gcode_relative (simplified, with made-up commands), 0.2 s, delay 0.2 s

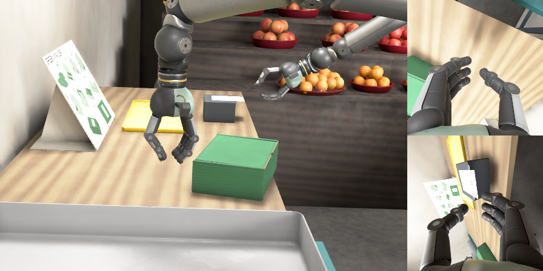R 653 -530 897, 81 30 -50, -49 -10 -86, 25, tips 0 -22 145, 23 20 147, 0 20 147, -23 20 147. L 643 374 919, 0 0 -100, 82 57 0, 16, tips 0 18 145, 23 -16 146, 0 -16 146, -23 -16 146. Base. Camera 196 1544 1309, 29 -92 -27, -95 -32 4

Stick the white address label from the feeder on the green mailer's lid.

T1 G91 G1 X3.4 Y0.3 Z-3.8 A0.0 B0.0 C0.0 S24.6
T2 G91 G1 X0.9 Y0.0 Z-0.6 A0.0 B0.0 C0.0 S16.1
M100 (base) 0.1 0.1 0.0
